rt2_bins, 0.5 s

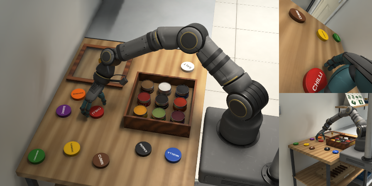R 590 -30 847, 0 0 -100, 58 82 0, 73, tips 13 -4 105, 18 82 106, 3 82 105. Base. Camera 233 846 1887, 14 -68 -72, -98 -20 -1

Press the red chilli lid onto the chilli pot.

0 128 128 122 128 128 128 71 128 132 128 128 123 128 128 122 128 128 128 128
